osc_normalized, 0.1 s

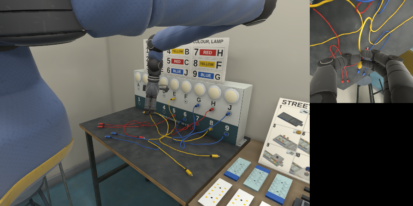R 699 -178 140, -4 11 -99, -97 -25 1, 0, tips 0 -12 159, 15 6 158, -15 12 161. Base. Camera -148 -495 511, 89 30 -33, 32 -95 -1

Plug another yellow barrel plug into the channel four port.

[0.075, 0.069, -0.001, -0.008, -0.005, -0.275, 1.00, 0.000, 0.000, 0.000, 0.000, 0.000, 0.000, 0.000, 0.000, 0.000, 0.000, 0.000, 0.000]
